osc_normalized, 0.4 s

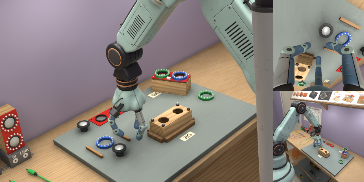R 481 18 935, 1 0 -100, 99 -16 1, 48, tips 0 -32 147, 28 16 146, -28 16 146. Base. Camera -293 697 1628, 65 -59 -48, -71 -70 -8

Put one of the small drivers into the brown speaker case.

[0.010, 0.173, 0.006, 0.000, 0.000, 0.000, 0.32, 0.000, 0.000, 0.000, 0.000, 0.000, 0.000, 0.000, 0.000, 0.000, 0.000, 0.000, 0.000]
